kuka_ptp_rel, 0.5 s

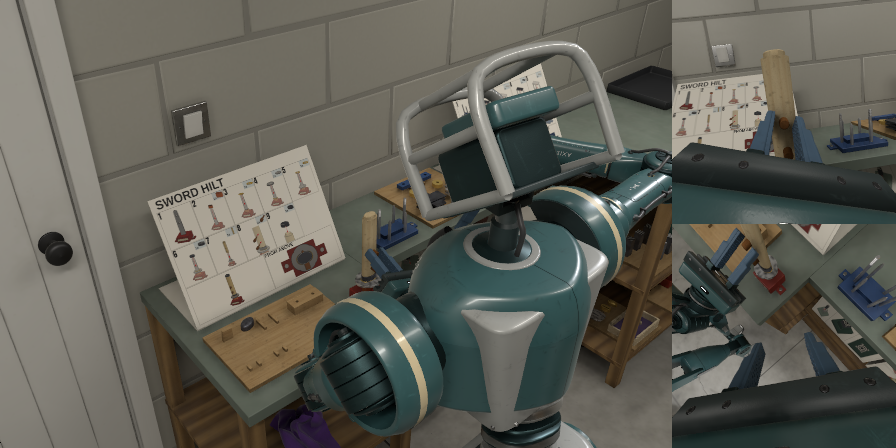R joints 100 93 -99 116 -73 68 -38, 390 -352 1007, 25 40 -88, 86 -51 0, 55. L joints 40 -11 -95 73 -66 -86 -101, 453 -170 958, 95 -11 29, -1 -94 -34, 25. Torso joints 411. Base. Camera -384 627 1791, 65 -53 -55, -64 -77 -1

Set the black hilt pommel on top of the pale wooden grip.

R: PTP_REL {A1 -0.07, A2 -4.71, A3 4.34, A4 16.28, A5 -9.22, A6 -1.20, A7 29.52}
R: GRIP(51.9)
L: PTP_REL {A1 -3.87, A2 11.01, A3 -3.72, A4 16.27, A5 -4.46, A6 -5.93, A7 -3.92}
